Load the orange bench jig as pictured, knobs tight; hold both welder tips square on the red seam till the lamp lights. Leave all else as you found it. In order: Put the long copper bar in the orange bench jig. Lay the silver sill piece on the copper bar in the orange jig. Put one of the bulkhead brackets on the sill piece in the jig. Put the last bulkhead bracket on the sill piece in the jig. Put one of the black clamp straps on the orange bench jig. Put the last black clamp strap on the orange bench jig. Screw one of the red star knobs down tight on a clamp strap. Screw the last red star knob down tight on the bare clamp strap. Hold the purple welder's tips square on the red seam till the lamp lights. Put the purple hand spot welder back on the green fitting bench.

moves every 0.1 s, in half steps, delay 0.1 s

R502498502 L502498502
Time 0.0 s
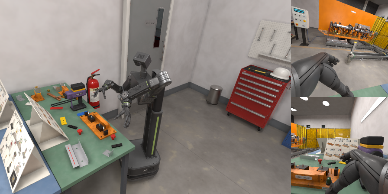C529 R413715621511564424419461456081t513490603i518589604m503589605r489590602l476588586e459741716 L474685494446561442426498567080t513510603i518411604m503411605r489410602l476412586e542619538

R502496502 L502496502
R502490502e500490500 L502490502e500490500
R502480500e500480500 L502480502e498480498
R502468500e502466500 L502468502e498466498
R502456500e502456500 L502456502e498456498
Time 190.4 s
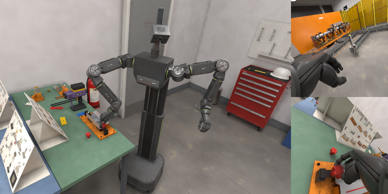C529 R439725535501600497401500484000t492536598i523552606m506538553r492536547l482535543e416627562 L617695505469591474479520596018t512476605i517445605m503446605r490445602l477444592e644593563

R498500504
Rt523523491i497467482
hold
hold
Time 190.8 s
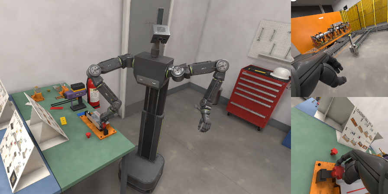C529 R439725534501600497401500483000t491540596i519551606m506538553r492536547l482535543e416627562 L617695505469591474479520596018t512476605i517445605m503446605r490445602l477444592e644593563

hold
Rt524520494i501468482
R500502516t522520494
R496502520504498502500t519511499i499478489m500500502r500500501l500500501
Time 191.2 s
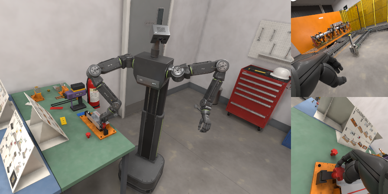C529 R439725534501600497401500484000t490539596i518550606m506538553r492536547l482535543e416627562 L617695505469591474479520596018t512476605i517445605m503446605r490445602l477444592e644593563

R494502522506494502500t517489507i497498498m500500505r500499505l501499505
R493502524506486502500t519471508i497519500m500499509l500499504
R493502524504484502500t518465507i496525499r500498507l501498506
R493502524502488502500t522461507i495529499
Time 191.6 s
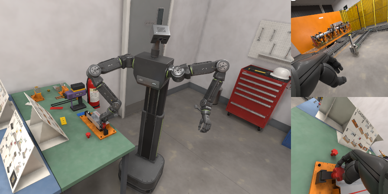C529 R439725534500600500403500478000t491536597i519552605m506537559r492535551l482534547e416626562 L617695504469591474479520596018t512476605i517445605m503446605r490445602l477444592e644592563

Rt524458505i493530498m500500502
R502508508t522458502i494511498l500500501
Rt513485499i498498500
Rt501505501i500493501
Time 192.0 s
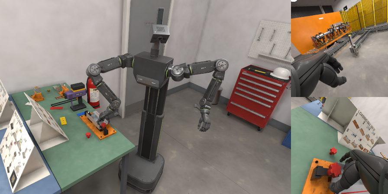C529 R438725537499600500403499474052t517494602i512580604m506536562r492533555l482532550e416627562 L617695506469591474480520596018t512476605i517445605m503446605r490445602l477444592e644593563

Rt496513502
Rt494511502i501496501
hold
R496500506
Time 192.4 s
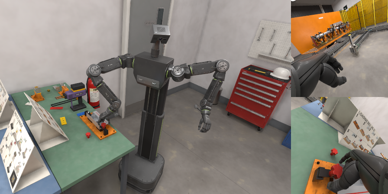C529 R438725536499600500403499475038t514504604i513573605m506536562r492533555l482533550e416627562 L617695505469591474479520596018t512476605i517445605m503446605r490445602l477444592e644593563

Rt499501500
hold
hold
hold
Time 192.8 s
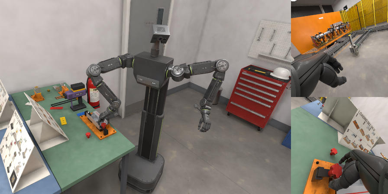C529 R438726536499600500403499475036t512506605i513573605m506536562r492533555l482533550e416627562 L617695505469591474479520596018t512476605i517445605m503446605r490445602l477444592e644593563

hold
R498500504500486500500e492500510
R498500504500470498500t500501500e483506526
R500500502500456498500t500504500i500496500m500500499e473510541
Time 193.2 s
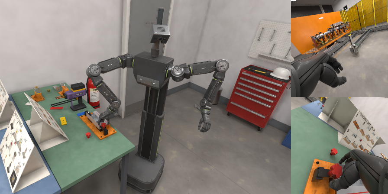C529 R438726536499600500404499471036t512506605i513573605m506536562r492533555l482533550e414627564 L617695505469591474479520596018t512476605i517445605m503446605r490445602l477444592e644593563

R500500504498452498500t500501500i500499500m499500500e469514553
R500500504498450500500t500503500i500496500e467516559
R498500504498448500500t500499500i499500500m500500501e467514565
R500500504498448500500t500501500i499500500e469514567
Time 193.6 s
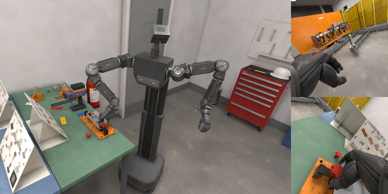C529 R438726536500600500419500442032t512508605i513569605m505536562r492533555l482533550e409629573 L617695505469591474479520596018t512476605i517445605m503446605r490445602l477444592e644593563

R498498502498448498500t500501500i500500499e473512569
R500500504498448498500t501504500i501495500m500500499e472510573
R498500502500448498500t500501500i500498500m500500499e476510574
R498500504500448500500t500504500i500496500e481510570
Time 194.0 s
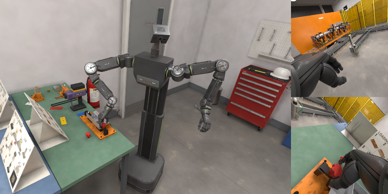C529 R438726536500600500437500422029t513510605i513568605m505537562r492533555l482533550e404631585 L617695505469591474479520596018t512476605i517445605m503446605r490445602l477444592e644593563

R498498502498448500500t499500500i500501500e483506568
R500498502498454498500t500501500m500500501e487506560
R500498502498464498500
R500500504500478498500e495504532
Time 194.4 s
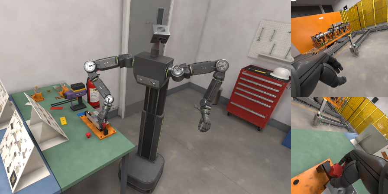C529 R438726536500600500465500406028t512511605i513567605m505536563r492533555l482533550e402632594 L617695505469591474479520596018t512476605i517445605m503446605r490445602l477444592e644593563

Rt500502500i500497500
R500500502t500505500i500495500
hold
Rt500505500i500495500
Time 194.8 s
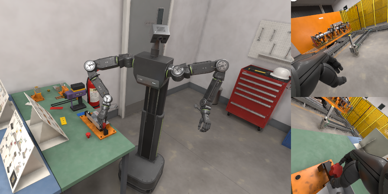C529 R438726536501600500469501405023t513515605i513564605m505536563r492533555l482533550e402632596 L617695505469591474479520596018t512476605i517445605m503446605r490445602l477444592e644593563

Rt500504500i500495500
Rt500504500i500495500
Rt500504500i500501500
Rt500505500i500501500
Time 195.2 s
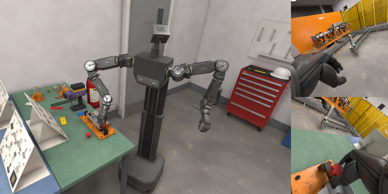C529 R438726536501600500469501405018t513519605i513562606m505536563r492533555l482533550e402632596 L617695505469591474479520596018t512476605i517445605m503446605r490445602l477444592e644593563

Rt500504499i500494499
Rt501512497i501485497m500500498r500501498l500501498
Rt501514496i502482496m500500497r500500497l501500498
Rt501514496i502484496l501500498
Rt502518495i503481495m500500497r500500498l501500498
Ri502482495m500500497r500500498
Rt501514496i501485496r500500498l500500498
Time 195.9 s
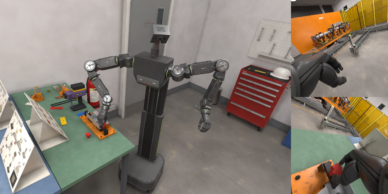C529 R438726536501600500469501405014t513521604i514559605m505537559r492534552l483533547e402632597 L617695505469591474479520596018t512476605i517445605m503446605r490445602l477444592e644593563

Rm500500497r500500498l500500498
Rt501516495i501483495r500500498
Rt502519494i502480494m500500497r500500498l500500498
Rt503523493i504477493r500501498l500501498
R498498504498502500500t504525491i505475491m500500498
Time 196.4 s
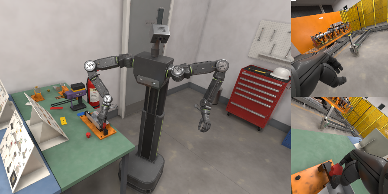C529 R438726536501600500469501405014t512521604i512559605m505537555r492533549l482533545e402632596 L617695505469591474479520596018t512476605i517445605m503446605r490445602l477444592e644593563

R498498504498514500500t504528489i505472489m500501498e502512506
R500498502498528502500t502525491i502475491r500501499l500501499
R502498500500540502500t501527489i501472488
R498498502500546502500t505530487i504469486
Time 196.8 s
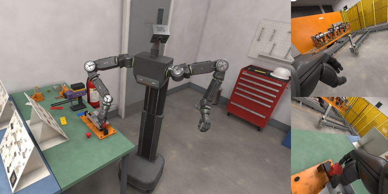C529 R438726536500600500460500408014t511522604i515559606m505537553r492535548l482534543e402635596 L617695505469591474479520596018t512476605i517445605m503446605r490445602l477444592e644593563

R498498502500548500500t506528489i501472488r499501499
R498498502500548500500t508524492i500475491
R496498504500548500500t512527490i501473489
R494498506500548500500t515530488i502471488
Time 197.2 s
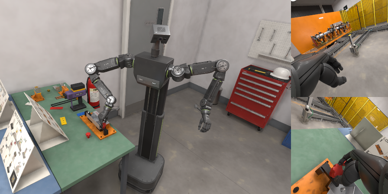C529 R439726536500600499435500424012t503522603i516557605m505538553r491536547l482535543e404639593 L617695505469591474479520596018t512476605i517445605m503446605r490445602l477444592e644593563

R494498508500550500500t512531488i502470486e513514468
R498500506502548500500t512531487i500470485e513492440
R494498508502536502500t515530488e511480440
Rt518529488i500470485
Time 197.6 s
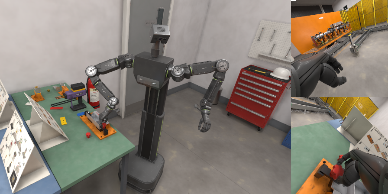C529 R439726535501600499419500442009t497525602i518556605m505538553r491536547l482535543e407640586 L617695505469591474479520596018t512476605i517445605m503446605r490445602l477444592e644593563

Rt521530489i500470485
Rt523530488i501470485
hold
R498500506500500500500
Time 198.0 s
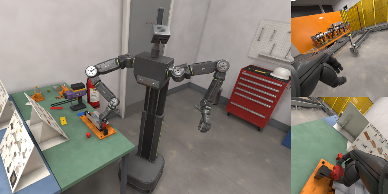C529 R439726535500600499417499445008t496526601i518555605m505538553r491536547l482535543e407639584 L617695505469591474479520596018t512476605i517445605m503446605r490445602l477444592e644592563

Rt524531488i500468484
hold
Rt526531487i502468483
R500500502500500500500
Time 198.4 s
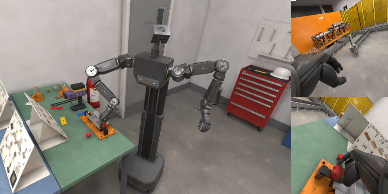C529 R439726535500600497417499444008t496526601i518555606m505538553r491536547l482535543e407639584 L617695505469591474479520596018t512476605i517445605m503446605r490445602l477444592e644593563

hold
Rt527532486i502467483
hold
Rt529533486
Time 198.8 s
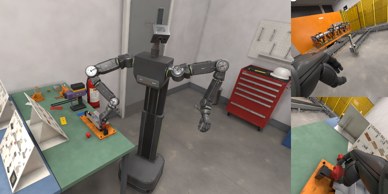C529 R439726535501600497418499442008t496526601i517555606m505538553r491536547l482535543e407639584 L617695505469591474479520596018t512476605i517445605m503446605r490445602l477444592e644593563

R500500502500500500500
hold
hold
hold
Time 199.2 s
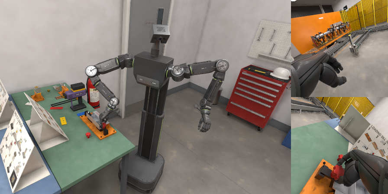C529 R439726535501600496419498441009t496525601i517556606m505538553r491536547l482535543e407639585 L617695505469591474479520596018t512476605i517445605m503446605r490445602l477444592e644593563

R494500506504502500500t516522494i500475490
R490498512508500502500t504504500i500496499
R490498512508494502500t500499500i500501500
R492500512506488502500t500499500i500502500
Rt499499500i499502500
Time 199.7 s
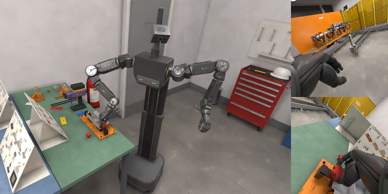C529 R439726535500600500422500438012t496523602i518557606m505538553r491536547l482535543e406638586 L617695505469591474479520596018t512476605i517445605m503446605r490445602l477444592e644593563

Rt499498499i499503500
Rt505491501i498508500m500499503r500500501l500500501
R494500508500500502500t511486501i497515499m500499506r500499503l500499503
Rt512485502i493522498m500499507r501497504l501498504
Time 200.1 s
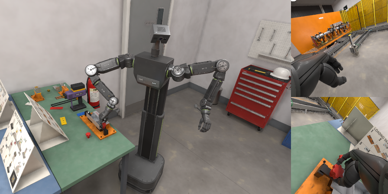C529 R438726536500600500423500436023t501515603i517565606m505537555r491535548l481535544e406637586 L617695505469591474479520596018t512476605i517445605m503446605r490445602l477444592e644593563

Rt510490502i493516498m500500505r500499505l501499505
Rt507495501i497504499m500500504l500500503
R502496500i500495501r500500503l500500503
R504474498502498498500m500500502r500500502
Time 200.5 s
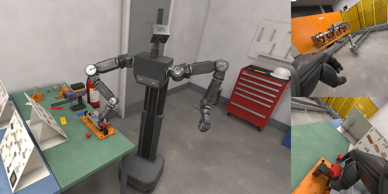C529 R438726537499600500423499436039t511506604i512578605m505536561r491534553l482533548e406637586 L617695505469591474479520596018t512476605i517445605m503446605r490445602l477444592e644593563

R506450492506496496500t501500500e490466500
R521434474518488488500r500500502e492446480
R533436457530476483500
R519448450535460477500
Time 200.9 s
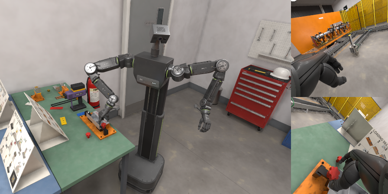C529 R440718534503600506426506433037t512506604i513573606m505536562r492534555l482533549e405630584 L617695505469591474479520596018t512476605i517445605m503446605r490445602l477444592e644593563

R489464456527450477500
R436486477508444478500e475466565
R394506500490444480500e470484607
R366524513476444485500e475506620
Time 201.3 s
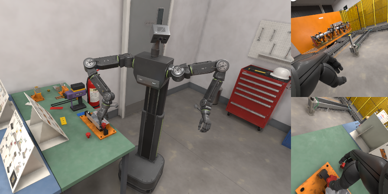C529 R437713527511597522450525417036t512506604i513573606m505536562r492534555l482533550e401623590 L617695505469591474479520596018t512476605i517445605m503446605r490445602l477444592e644593563

R360536513470446491500e486510592
R372546499470450503500
R390550484470456513500
R422548478476466517500
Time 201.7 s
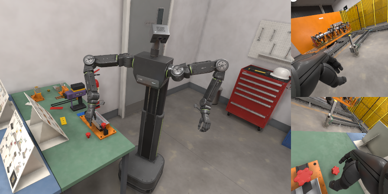C529 R412720527509599508483510402037t512506604i513573606m505536562r492534555l482533550e400625601 L617695506469591474479520596018t512476605i517445605m503446605r490445602l477444592e644593563

R450538481482478518500
R474524491490488512500
hold
hold
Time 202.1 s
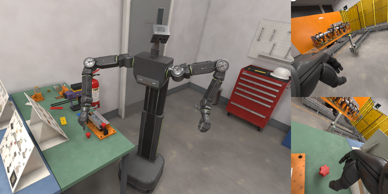C529 R406725524501600501493501400037t512506604i513573606m505536562r492534555l482533550e401629600 L617695505469591474479520596018t512476605i517445605m503446605r490445602l477444592e644593563

hold
hold
R512522494498498502500
R522546490
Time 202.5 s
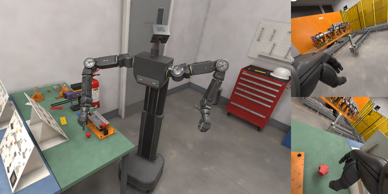C529 R406726524500600500493500400037t512506604i513573606m505536562r492534555l482533550e401630600 L617695505469591474479520596018t512476605i517445605m503446605r490445602l477444592e644593563

R528564489
R526568491
R518562494
R510552498
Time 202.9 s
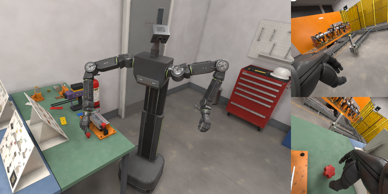C529 R410737522500600500494500400037t512506604i513573606m505536562r492534555l482533550e404641597 L617695505469591474479520596018t512476605i517445605m503446605r490445602l477444592e644593563

R504532502
R502514502500498502500
hold
R500500502
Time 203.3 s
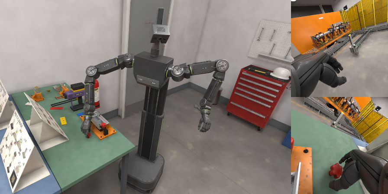C529 R411742522500600500494500400037t512506604i513573606m505536562r492534555l482533550e406644596 L617695505469591474479520596018t512476605i517445605m503446605r490445602l477444592e644593563

hold
Rt501502500i500499499
Rt501505500i500497499
Rt500505500i499496500
Rt500505500i500494500
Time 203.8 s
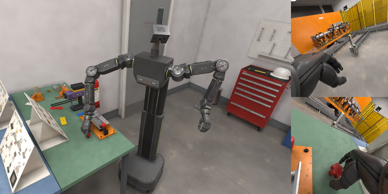C529 R411742522499600500495500400031t513510604i512570605m505536562r492534555l482533550e406644596 L617695505469591474479520596018t512476605i517445605m503446605r490445602l477444592e644593563

Rt500504500i500494500
Rt500504500i500495500
Rt500504500i500495500
Rt500504500i500495500
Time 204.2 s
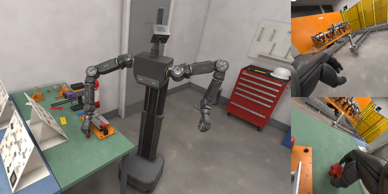C529 R411742522499600500495500400024t513514604i513564605m505536562r492534555l482533550e406644596 L617695505469591474479520596018t512476605i517445605m503446605r490445602l477444592e644593563

Rt500504500i500495500
Rt500504500i500495500
Rt500504500i500495500
Rt499500500i500499500
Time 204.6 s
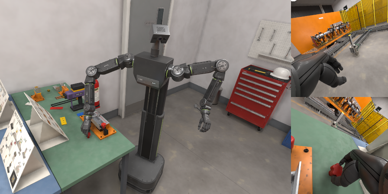C529 R411742522499600500495500400018t513517605i513560606m505536562r492534555l482533550e406644596 L617695505469591474479520596018t512476605i517445605m503446605r490445602l477444592e644593563

Rt500504499i501495499m500500499r500500499
Rt500506499i501494499m500500497r500500497l500500498
R500496502t501508499i501492499
R500480502m500500497l501500498
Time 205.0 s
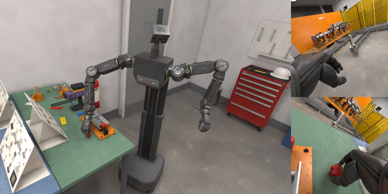C529 R411741522499600500495500400017t513518604i513559606m505536560r492534553l482533548e406644596 L617695505469591474479520596018t512476605i517445605m503446605r490445602l477444592e644593563

R500460502t500506499i500495499m500500497r500500498l501501498
R500444502r500500498
R502438502
R500444502i501494498m500500499r500501498l500500499
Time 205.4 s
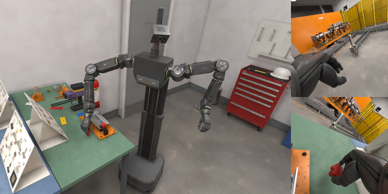C529 R410734522499600500495500400017t513518604i513559605m505536557r492534551l482534546e403638598 L617695505469591474479520596018t512476605i517445605m503446605r490445602l477444592e644593563

R500456502t501507499i501492498m500501499l500500499
R500472502t501506499i501494499m500501498
Rt501505499i500495499m500500499r500501499
hold
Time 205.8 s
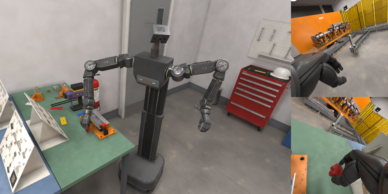C529 R410728522499600500495500400017t513518604i513559605m505537555r492535550l482534545e402634599 L617695505469591474479520596018t512476605i517445605m503446605r490445602l477444592e644593563

hold
hold
Re502510508
Re506526522
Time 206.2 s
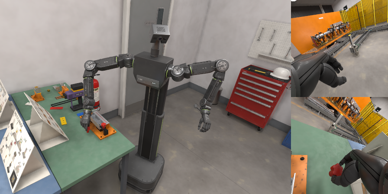C529 R410728522499600500495500400017t513518604i512559605m506537556r492535549l482534545e402634600 L617695505469591474479520596018t512476605i517445605m503446605r490445602l477444592e644593563

Re507536532
R500500502498500500500e511544536
Re513546536
Re517548536
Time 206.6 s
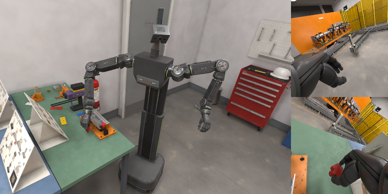C529 R411728521499600500495500400017t513518604i512559605m506537556r492535549l482534545e403641605 L617695505469591474479520596018t512476605i517445605m503446605r490445602l477444592e644593563

Re521550536
Re525554535
Re529558533
R500498502e533560531
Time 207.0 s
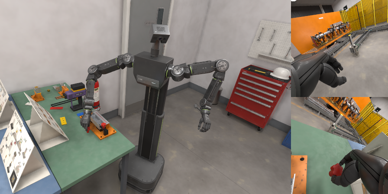C529 R411728522499600500495500400017t513518604i512559605m506537556r492535549l482534545e407650611 L617695505469591474479520596018t512476605i517445605m503446605r490445602l477444592e644593563

Rt500506499m500500501e539564529
Re545566525
Ri501494499e554572521
Rt500507499i501493499m500500499e564576515
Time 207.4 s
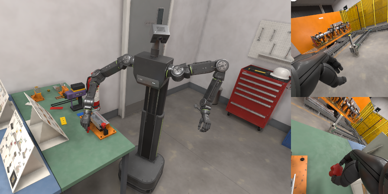C529 R411728522500600500495500400017t513518604i512559605m506537556r492535549l482534545e415661616 L617695505469591474479520596018t512476605i517445605m503446605r490445602l477444592e644593563

Rt500508499i501492499r500500499l500500499e574580510
Rt500510498i501490498m500500498e570570503
Rt500511498i501489497r500501498l500501498
Rt501512498i502488497m500501498
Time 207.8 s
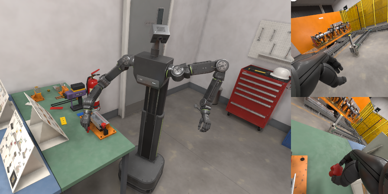C529 R411728522500600500495500400016t513518604i512558605m506537555r492535548l482534544e426673617 L617695505469591474479520596018t512476605i517445605m503446605r490445602l477444592e644593563

Rt501510498i502491498
Rt500506499i501495499
Rt500505499i500496499m500500501r500500501l500500501
R500498504r500499501l500499501
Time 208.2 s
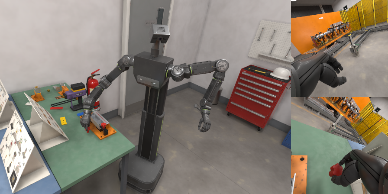C529 R411728522499600500495500400017t513518604i513558605m506538553r492536548l482535543e426673617 L617695505469591474479520596018t512476605i517445605m503446605r490445602l477444592e644593563

R496486520500502498500m500499502r500499502
R491472544500506496500l501499501
R482454576498512492500
R476442602498516490500i501494499m500500501e482450602
